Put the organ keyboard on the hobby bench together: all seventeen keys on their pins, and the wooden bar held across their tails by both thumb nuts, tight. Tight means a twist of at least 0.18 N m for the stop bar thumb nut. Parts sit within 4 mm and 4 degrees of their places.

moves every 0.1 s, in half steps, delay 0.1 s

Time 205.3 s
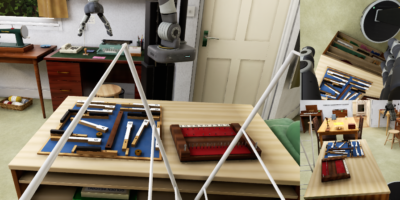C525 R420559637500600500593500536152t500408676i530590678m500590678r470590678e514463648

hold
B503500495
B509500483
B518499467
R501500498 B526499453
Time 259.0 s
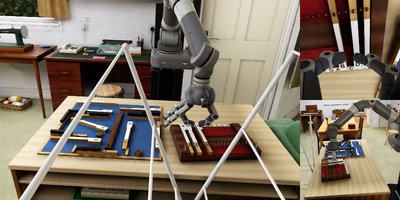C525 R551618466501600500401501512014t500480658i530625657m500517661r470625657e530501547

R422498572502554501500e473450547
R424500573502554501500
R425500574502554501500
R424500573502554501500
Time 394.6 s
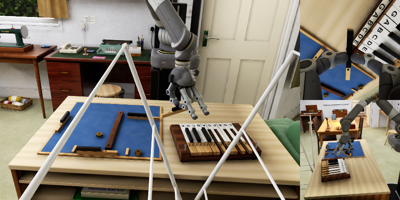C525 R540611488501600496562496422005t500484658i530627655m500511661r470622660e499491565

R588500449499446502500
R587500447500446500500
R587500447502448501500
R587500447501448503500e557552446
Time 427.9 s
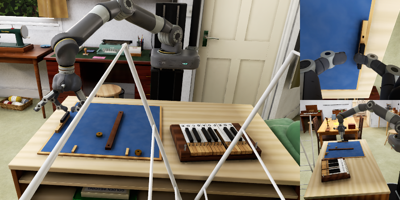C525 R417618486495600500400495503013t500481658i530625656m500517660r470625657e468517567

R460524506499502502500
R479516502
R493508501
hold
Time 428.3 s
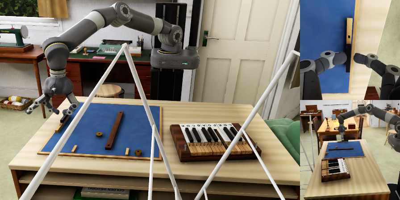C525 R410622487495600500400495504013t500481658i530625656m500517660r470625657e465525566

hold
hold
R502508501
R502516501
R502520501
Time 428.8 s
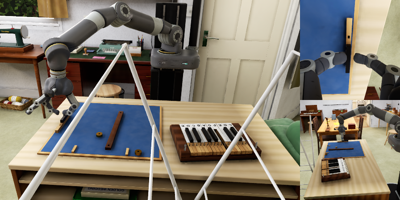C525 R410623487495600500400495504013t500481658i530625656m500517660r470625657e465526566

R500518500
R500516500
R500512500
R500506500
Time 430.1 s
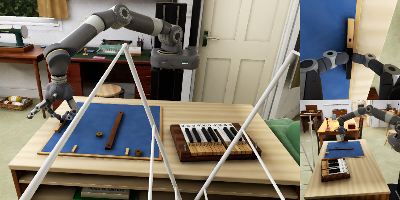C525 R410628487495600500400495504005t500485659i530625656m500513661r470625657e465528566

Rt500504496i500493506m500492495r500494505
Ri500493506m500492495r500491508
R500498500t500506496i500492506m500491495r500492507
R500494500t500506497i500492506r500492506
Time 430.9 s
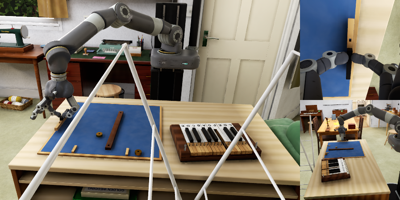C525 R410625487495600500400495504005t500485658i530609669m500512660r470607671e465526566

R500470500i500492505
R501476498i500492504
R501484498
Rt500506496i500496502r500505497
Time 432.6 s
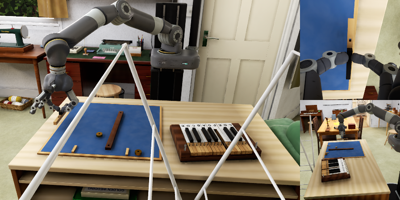C525 R410619487495600500400495504005t500485658i530608668m500512660r470603673e466523567

R504490500i500511492r500506496
R514480498500498500500
R536468494i500509493r500506496
R558462488i500505496r500506496
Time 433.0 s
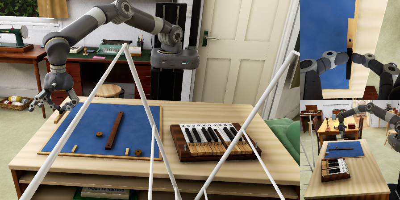C525 R411617487495600500400495503005t500485658i530618662m500512660r470605672e467521567

R582470484500498500500i500504497r500506496e524452506
R597486480r500506496
R603496480501498498500
R605498481
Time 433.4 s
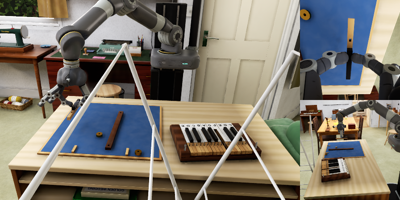C525 R428611483494600500400494502005t500485658i530624657m500512660r470610669e472511568

R603500480501498498500
R604500478501496498500e531476490
R606500479e531480490
R604500478501498498500e534482489
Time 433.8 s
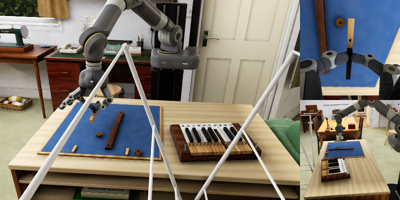C525 R451611479495600500400495500005t500485658i530624657m500512660r470612667e480504566

R604500478501496498500e535486485
R604498478e538486484
R603500480e538488484
R603500480500498500500e537492481
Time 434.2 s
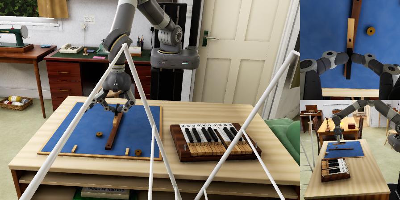C525 R474611474496600500400496498005t500485658i530624657m500512660r470612667e488500563

R604500478501496498500
R604500478
R604498478498498499500
R603498480498498499500
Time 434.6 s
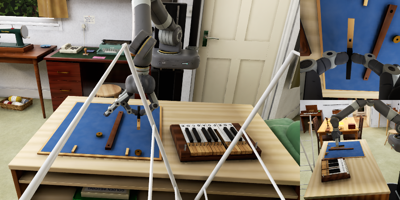C525 R498611469496600501400496497005t500485658i530624657m500512660r470612667e497499558

R605500481501498498500e539508476
R604502478501496498500e540512474
R602500478e544512476
R605498481e546514475
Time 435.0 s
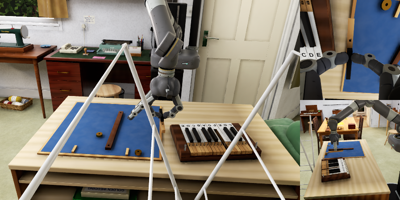C525 R521611464497600500400497495005t500485658i530624657m500512660r470612667e507500552

R605498481498498499500e549516474
R604500478498496499500e552518473
R604500478e554524472
R603500480501498498500
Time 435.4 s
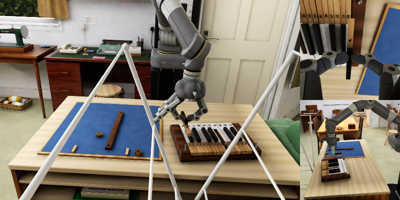C525 R544611460497600500400497493005t500485658i530624657m500512660r470612667e518503547

R603500480501498498500
R599502480498496499500
R584514483
R565522487
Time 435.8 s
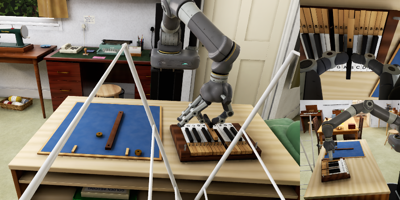C525 R567611455497600500400498491005t500485658i530624657m500512660r470612667e532510541

R539522491
R518516495
R504508500
hold
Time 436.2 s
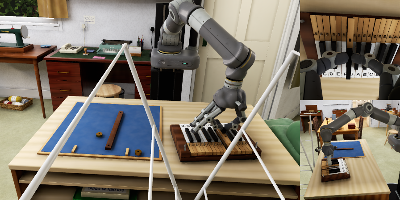C525 R577616453497600500400497491005t500485658i530624657m500512660r470612667e539516538

hold
hold
Ri500502498r500503498
Rr500494504
R500500500r500493505
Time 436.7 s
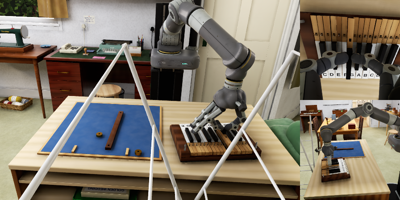C525 R577616453498600499400498490005t500485658i530625656m500512660r470613667e538515538

Rr500494504
hold
Rr500498501
Rr500497502
Rr500496502
hold
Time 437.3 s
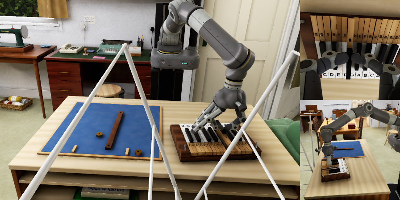C525 R577616453498600499400498490005t500485658i530626655m500512660r470604673e538516538

hold
Rr500510494
Rr500514491
Rr500512492
Rr500506495
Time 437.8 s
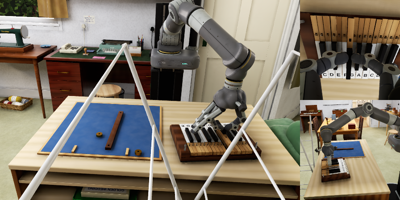C525 R577616453498600499400498490005t500485658i530626655m500512660r470609669e538516538

Rr500506495
hold
hold
hold
hold
Rr500506495
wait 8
Rr500501499
Rr500498501
hold
hold
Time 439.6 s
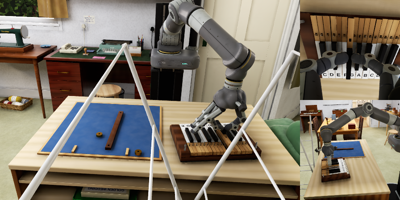C525 R577616453498600499400498490005t500485658i530626655m500512660r470610669e538515538

hold
Rr500506496
hold
hold
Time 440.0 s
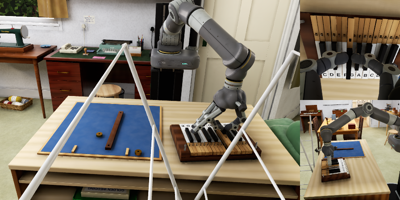C525 R577616453498600499400498490005t500485658i530626655m500512660r470606671e538515538

hold
Rr500506496
hold
Rr500506496
Rr500506495
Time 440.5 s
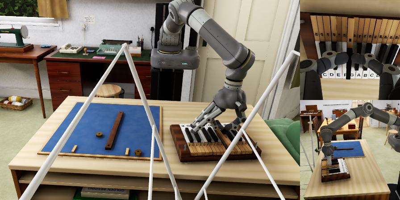C525 R577616453498600499400498490005t500485658i530626655m500512660r470612667e538515538

Rr500506495
hold
Rr500506495
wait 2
R500502500502498501500
R500506500
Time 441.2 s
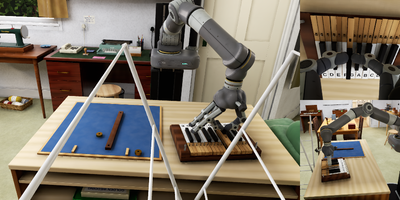C525 R577616453498600499400498490005t500485658i530626655m500512660r470617663e538515538

R500510500
R500514500
R500520500
R500522500e494512493
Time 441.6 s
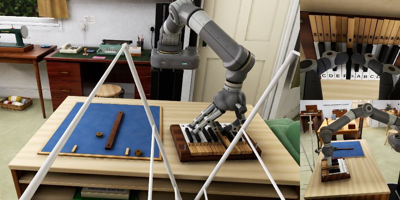C525 R577618453497600500401497490005t500485658i530626655m500512660r470618663e539517538

R499522502e494510495
R499518502e497508497
R500516500e499508497
R501512498
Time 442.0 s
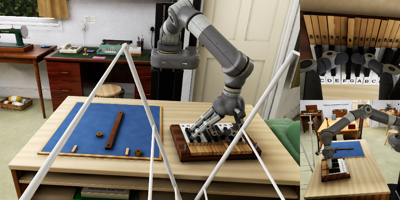C525 R577623453497600500401497490005t500485658i530626655m500512660r470618663e538519536

hold
Rr500506495
hold
hold
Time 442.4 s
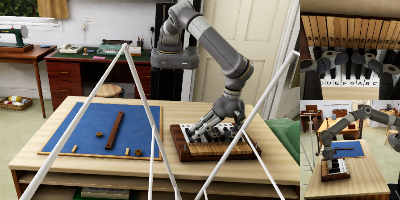C525 R577624453497600500401497490005t500485658i530626655m500512660r470619662e539520536

Rt500503498m500495498r500501500
Rt500501500m500499500r500496503
Rt500498500m500502500
Rt500497500m500503500
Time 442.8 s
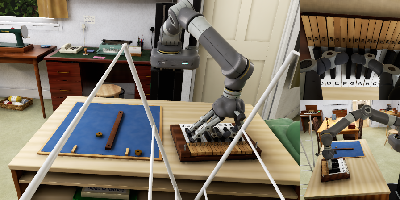C525 R577624453497600500401497490005t500484659i530626655m500512660r470621660e538520536

Rt500495500m500505500
Rt500492500m500508500r500505496
Ri500499501m500507500r500506495
Rm500506500r500505496
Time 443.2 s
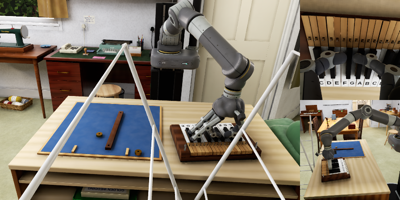C525 R577624453497600500401497490014t500480659i530626655m500517660r470617664e539520536

Rr500506495
Rt500499499m500504501r500504496
Ri500500501
Rm500504502r500503497
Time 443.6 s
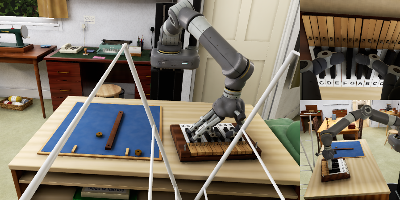C525 R577624453497600500401497489022t500476658i530625656m500521659r470622659e538520536

R497496501r500503497
R496488500
R487476501m500501501
R470466504500502500500t500500501m500498500r500503497
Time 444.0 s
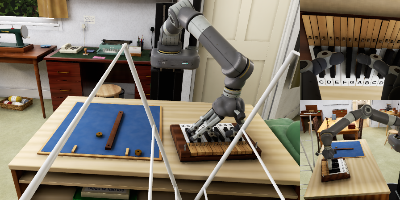C525 R577623453497600500401497490025t500476657i530625657m500524661r470621661e538519536

R445468506500504500500
R417482509500504500500m500498499r500503497
R401494511500504500500r500503497e441474515
R397500511502504501500r500503497e438482516
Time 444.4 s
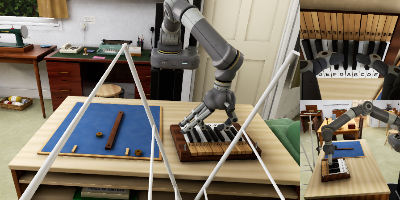C525 R565617454497600500400497492024t500476658i530625657m500523661r470619662e531513540

R394500512502504501500r500503497e442484518
R394500512499504502500r500503497e445482519
R392498511499504502500e447484520
R392500511502506501500e450490519
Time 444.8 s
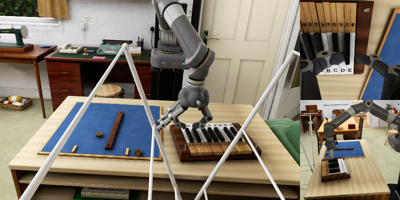C525 R541617457496600500400496495023t500476658i530625657m500522660r470616664e518508544

R395500510502506501500e452494518
R395500510r500506495e452496518
R394500512499504502500e454498519
R392500511499506502500e456500520
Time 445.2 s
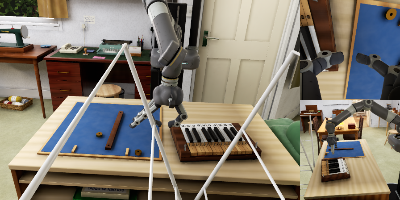C525 R518617459496600500400496498023t500476658i530625657m500522660r470616665e506507548

R392500511500506500500r500505496e458502516
R394500512500504500500r500505496e459506514
R394506512499504502500r500505496e457512514
R395514510499504502500r500504496
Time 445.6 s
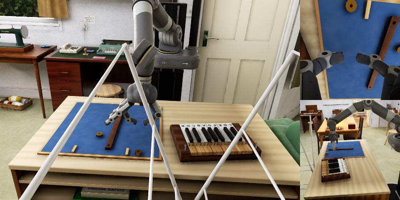C525 R494617462496600500400496502023t500476658i530625657m500522660r470621661e497507552

R404528510502504501500
R420540508502504501500
R445538506499504502500
R470526504
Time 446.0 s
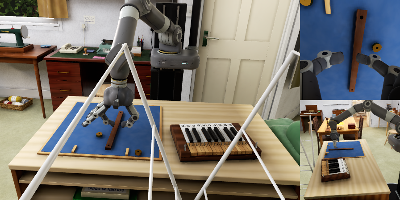C525 R472623464496600501400496505023t500476658i530625657m500522660r470624657e488513553

R488512501
R496504498
R500500500
hold
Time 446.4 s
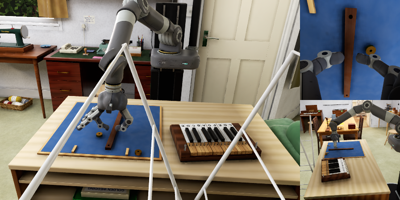C525 R468627465495600501400495506023t500476658i530625657m500522660r470624657e487516553

hold
hold
R500508500
R500516500
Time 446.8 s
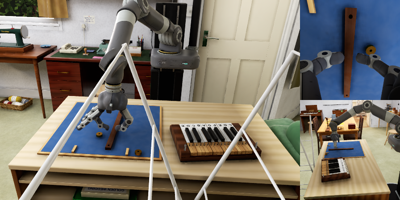C525 R468627465495600500400495506023t500476658i530625657m500522660r470624657e487515553

R500520500
R500520500
R500516500
R500512500
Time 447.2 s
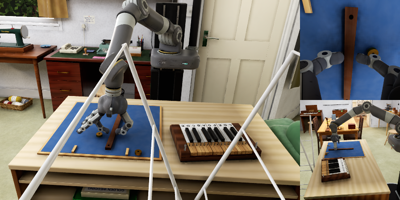C525 R468631465495600501400495506023t500476658i530625657m500522660r470624657e486518552

R500506500
R500504500
hold
hold
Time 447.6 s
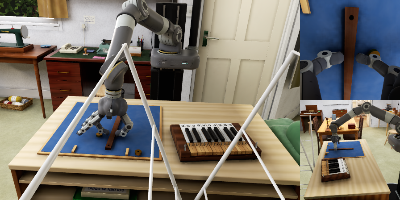C525 R468633465495600500400495506023t500476658i530625657m500522660r470624657e486519551

hold
Rt500505499m500495500
hold
Rt500505500m500495500
Rm500495500
Rt500498500m500499500
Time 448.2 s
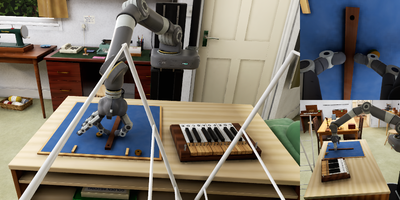C525 R468632465495600500400495506015t500480658i530625657m500518660r470624657e486519551

Rt500501498i500498502m500494497r500498502
Rt500505496i500494505m500490494r500493506
Rt500508495i500492507m500487492r500493506
R500498500i500492506r500492506
R500494500t500509496i500492506m500485493r500492506
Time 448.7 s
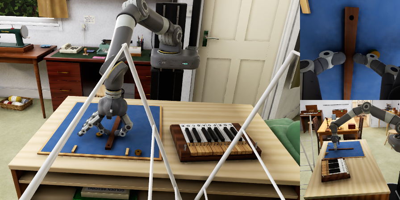C525 R468633465495600500400495506015t500479658i530620661m500517660r470619661e486519551

R500486500i500492506r500492506
R502476501i500492505r500492505e496490509
R500470500i500492505r500492505
R499468502t500510494i500493504m500486492r500492505
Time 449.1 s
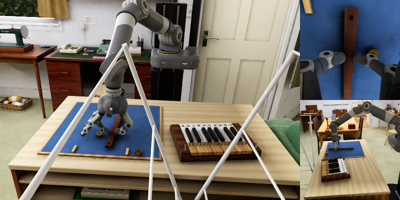C525 R468630465495600500400495506014t500479659i530610668m500516660r470610668e486517552

R500470500i500492504r500492505
R500474500r500492504
R500484500i500494503
Ri500494503r500496502
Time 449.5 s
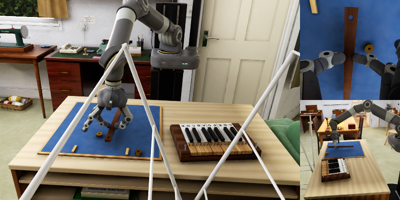C525 R468623465495600500400495506014t500479659i530601674m500516660r470600674e487514554

Rr500497501
hold
hold
Ri500509495r500509495
hold
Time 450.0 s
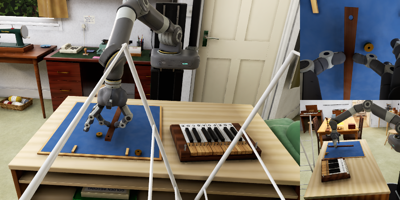C525 R468623465495600500400495506014t500479659i530595676m500516660r470595676e487514554

Ri500509495r500509495
Ri500509495r500509495
Ri500509495r500509495
Ri500509494r500509494
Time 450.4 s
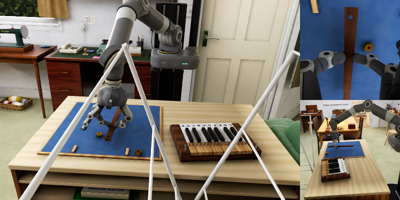C525 R468623465495600500400495506014t500479659i530606671m500516660r470606670e487514554

Ri500508494r500508494
Ri500508494r500508494
hold
hold
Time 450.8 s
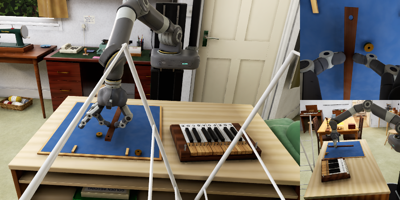C525 R468623465495600500400495506014t500479659i530616663m500516660r470616663e487514554

R505490502500498500500i500508493r500506495
R513480506500496500500r500506495
R528466517500488500500
R547458527500480500500r500504497
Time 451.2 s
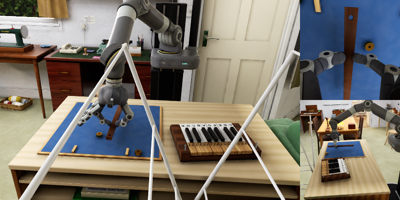C525 R469621465495600500400495505014t500479659i530624657m500516660r470623658e487512555

R569466537503474499500
R582482543503468499500
R587496541503464499500e513460525
R588498539503464499500e513468521
